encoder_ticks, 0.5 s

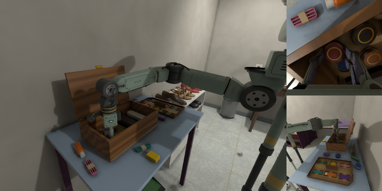R joints -4 98 -97 77 -80 85 18, 679 404 47, -1 0 -100, 88 -48 -1, 55. Torso joints 614. Base. Camera 263 700 456, 58 -73 -36, -77 -63 3
2008,3164,943,2922,1137,3015,2251,55,614,0,0,2048

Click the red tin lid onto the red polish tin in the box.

2011,3155,935,2931,1124,2998,2257,47,614,0,0,2048
